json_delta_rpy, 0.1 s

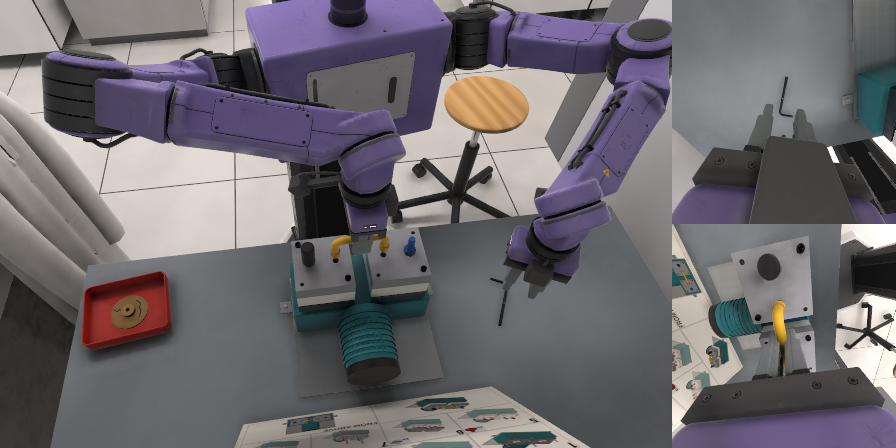R 399 -91 201, 0 0 -100, -99 16 0, 10. L 508 160 113, 0 0 -100, -62 -78 0, 31. Base. Camera 770 -243 807, -56 17 -81, 30 95 -1

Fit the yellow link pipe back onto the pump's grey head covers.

{"right": {"position": {"x": 0.0, "y": -0.1, "z": -1.0}, "grip": 0.00}}
